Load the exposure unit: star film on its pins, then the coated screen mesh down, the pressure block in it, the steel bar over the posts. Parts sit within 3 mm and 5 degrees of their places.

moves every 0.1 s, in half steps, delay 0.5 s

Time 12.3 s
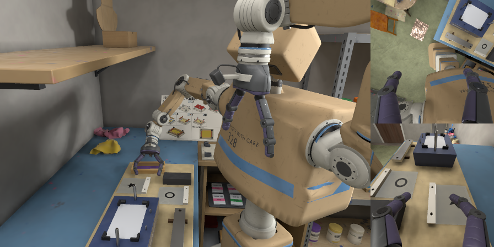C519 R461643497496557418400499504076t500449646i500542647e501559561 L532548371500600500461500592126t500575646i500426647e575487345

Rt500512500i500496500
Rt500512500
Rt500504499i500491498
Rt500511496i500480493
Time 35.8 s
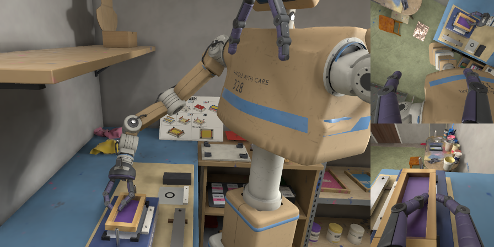C519 R447632421496561421400500505009t500487645i500513646e486566509 L532504371500600500461500592126t500575646i500426647e575444346

R495522497
R495526502
R495528502
R495528502t500518491i500473486
R495520502t500506498i500490497
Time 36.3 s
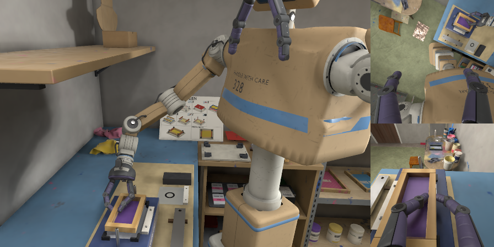C519 R447633420497561421400503505009t500487645i500513646e485566507 L532504371500600500461500592126t500575646i500426647e575444346

R494514499t500499500i500501500
R494508499t500497500i500503500
Rt500496500i500505500
Rt500493500i500508500
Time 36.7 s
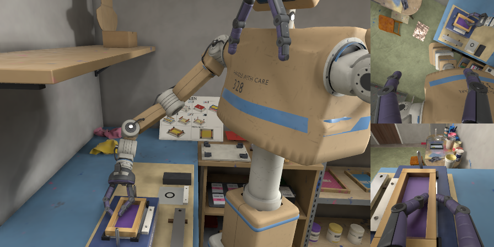C519 R447637420498561421400503505009t500487645i500513646e484566503 L532504371500600500461500592126t500575646i500426647e575444346

hold
Ri500504500
hold
hold
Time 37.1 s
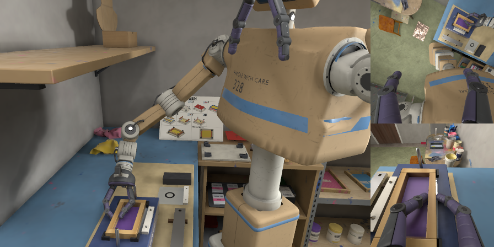C519 R447638420498561421400503505016t500483645i500516646e484566503 L532504371500600500461500592126t500575646i500426647e575444346

R495488502
R497468505
R506448515500506500500e522506567
R515436527500514500500t500493500i500507500
R531440547501524498500t500481500i500519500
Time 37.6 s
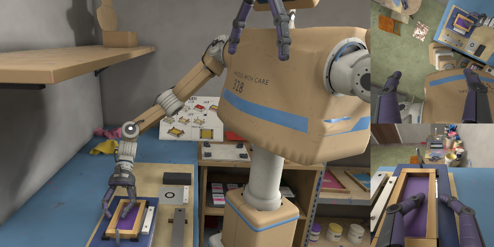C519 R447638420498561421400503505028t500477646i500522646e484566503 L532504371500600500461500592126t500575646i500426647e575444346

R540456561498532499500t500481500i500519500
R544476565498536499500 L495500502
R543488567498538499500t500495500
R543498567500538500500
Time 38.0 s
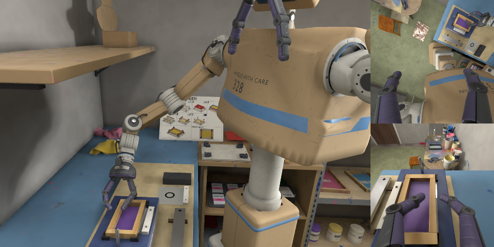C519 R449627423494562422401503511031t500476646i500523646e488566516 L532504371500600500461500592126t500575646i500426647e575444346

R543506567500536500500
R543512567500536500500
R541514566500538500500
R543516567500540500500
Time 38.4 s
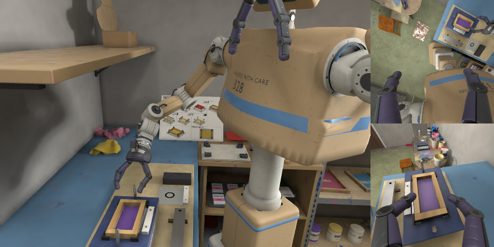C519 R457620435477563426405503532067t500458646i500541647e499567531 L532504371500600500461500592126t500575646i500426647e575444346

R545518568500540500500
R542518569502538501500
R540518568502538501500e615502490
R539518570504538502500e616500479
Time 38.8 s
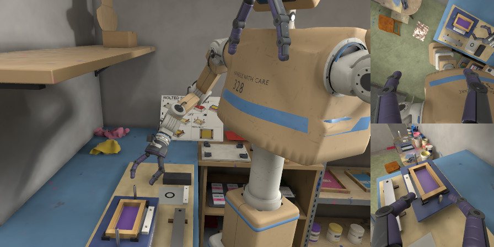C519 R467620451457563436419503558069t500457646i500542646e521564547 L532505371500600500461500592126t500575646i500426647e575444346

R541518571504538502500
R543520571502540501500
R542522569502540501500
R542524569504538502500
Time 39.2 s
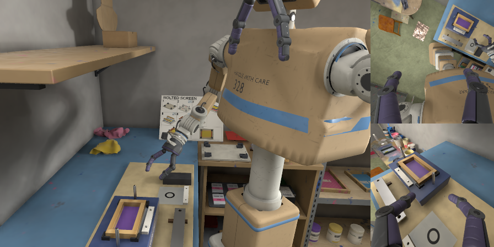C519 R476622463443563448435504576069t500457646i500542646e535562550 L532505371500600500461500592126t500575646i500426647e575444346

R544526570504538502500
R545528568503540499500
R541532563503538499500
R536540559502534501500
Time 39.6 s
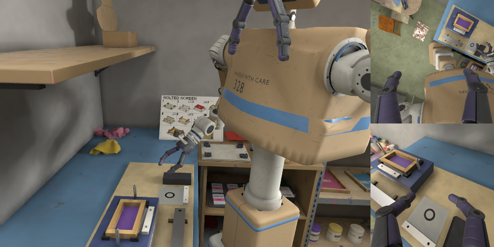C519 R485624477431564466458503591069t500457646i500542646e554559549 L532505371500600500461500592126t500575646i500426647e575444346

R530546549502528501500
R518544530500518500500
R507536516
R501522507501502498500
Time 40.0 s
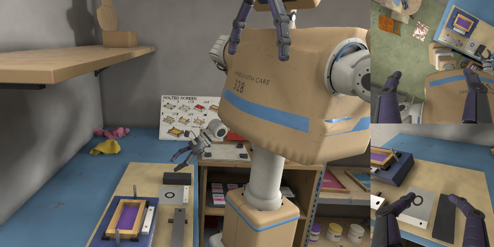C519 R494629492424564487485501599069t500457646i500542646e570556542 L532505371500600500461500592126t500575646i500426647e574444346

hold
hold
hold
hold
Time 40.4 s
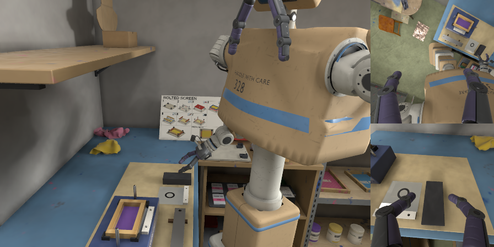C519 R500637501423563501502501600069t500457646i500542646e577557535 L532505371500600500461500592126t500575646i500426647e574444346

hold
R497502501
hold
hold
hold
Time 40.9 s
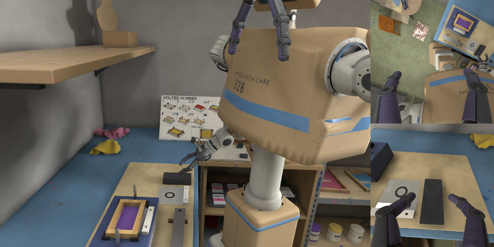C519 R500639501423564502502500600069t500457646i500542646e577558534 L532505371500600500461500592126t500575646i500426647e574444346

R489520503
R482534504500502500500
R480542503e495524477
R485542503498502499500
R489538503
R495530502t500506500i500494500
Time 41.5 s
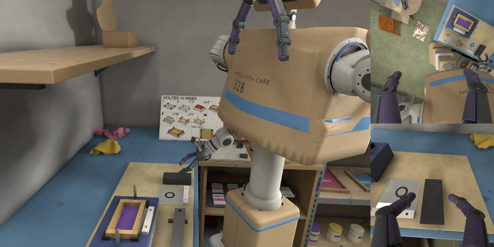C519 R500639501423564502502500600069t500457646i500542646e577558534 L532505371500600500461500592126t500575646i500426647e574444346

R497520501t500512500i500488500
Rt500512500i500488500
R497506501i500493500
Rt500505499i500490498
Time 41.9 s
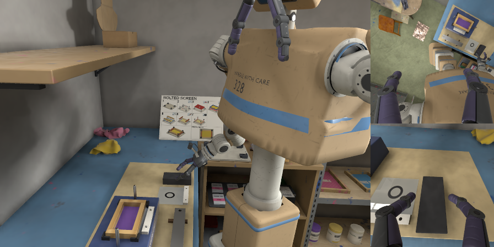C519 R497648502423564502504501600069t500457646i500542646e572564531 L532505371500600500461500592126t500575646i500426647e574444346

Rt500515496i500475493
Rt500524492i500462486
R497502501t500524492i500462486
R497486501t500527491i500460485
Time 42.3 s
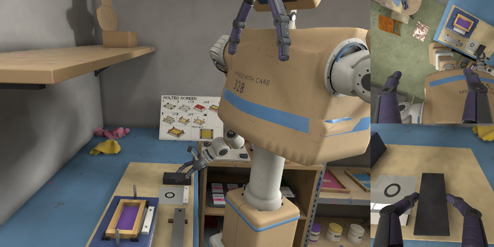C519 R497650502423564502504500600053t500466646i500536647e572565530 L532505371500600500461500592126t500575646i500426647e574444346

R496466498500498500500
R490444485500490500500t500526492
R481430472500482500500
R472430455500472500500
R466438442499464502500
R460448435499462502500e473494528
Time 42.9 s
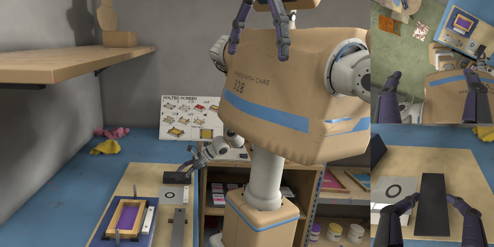C519 R496647502423564502503501600050t500467645i500534646e572565531 L532505371500600500461500592126t500575646i500426647e574444346

R460458435499462502500
R462464436500460500500
R462470436498460499500
R462474436497462501500
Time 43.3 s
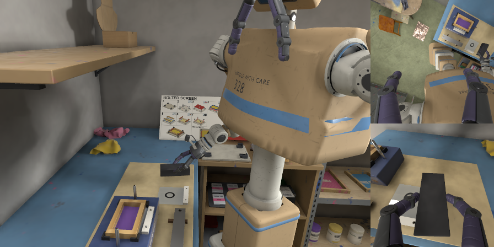C519 R493633494424564491488500599050t500467645i500534646e572559538 L532505371500600500461500592126t500575646i500426647e574444346

R462476436497462501500
R460474435498462499500
R459474437498460499500
R460474435498460499500
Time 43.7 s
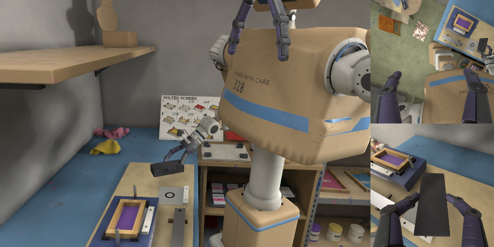C519 R484622477431564467457500590050t500467645i500534646e557559547 L532505371500600500461500592126t500575646i500426647e574444346

R460476435498460499500
R459476437498462499500
R458476436500460500500
R459480437501460498500
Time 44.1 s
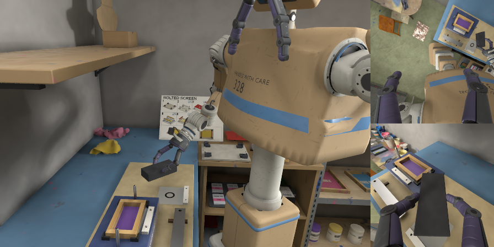C519 R477616462442564449435500576050t500467645i500534646e538560551 L532505371500600500461500592126t500575646i500426647e575444346

R460486435499460497500
R459494434499462497500
R459502434499462497500
R460514435499462497500
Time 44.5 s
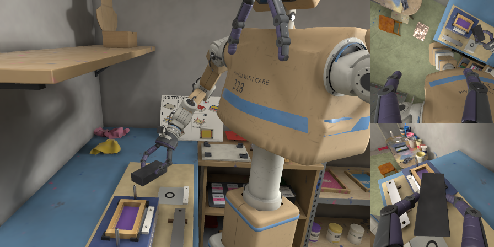C519 R470611447458564435416499554050t500467645i500534646e517560549 L532505371500600500461500592126t500575646i500426647e575444346

R465528440499466497500
R471542452500472500500
R478554465500480500500
R485560478500488500500
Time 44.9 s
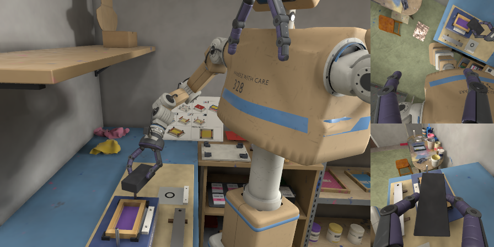C519 R463609433477564427404500529050t500467645i500534646e500562537 L532505371500600500461500592126t500575646i500426647e575444346

R491558488500492500500
R493550496
R494538499
R496524500
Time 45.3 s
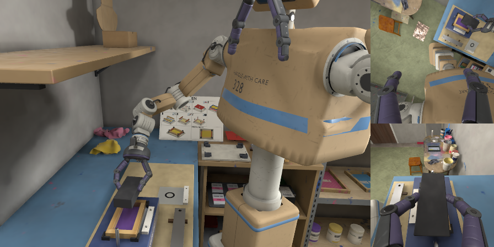C519 R458617422493564423400500509050t500467645i500534646e491565523 L532505371500600500461500592126t500575646i500426647e575444346

hold
hold
R496504503
R496506503
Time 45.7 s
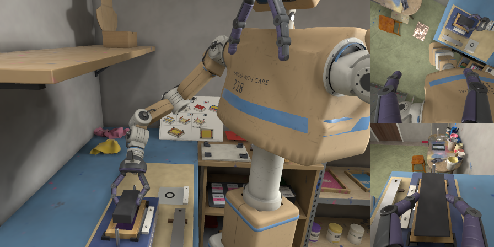C519 R457626420496564423400500505050t500467645i500534646e490567517 L532504371500600500461500592126t500575646i500426647e575444346

R495512502
R495520502501500498500
R495524502
R496526500
R496526500
